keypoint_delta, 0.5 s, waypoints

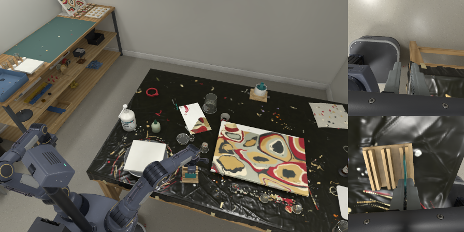R 98 1325 737, 0 100 0, -4 0 -100, 2. L -756 1219 817, 0 100 0, 29 0 96, 16. Base. Camera 1441, 0 74 68, 100 1 0

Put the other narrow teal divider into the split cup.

R485410497501500496501500505 L500500500500500500500500500 B500500500
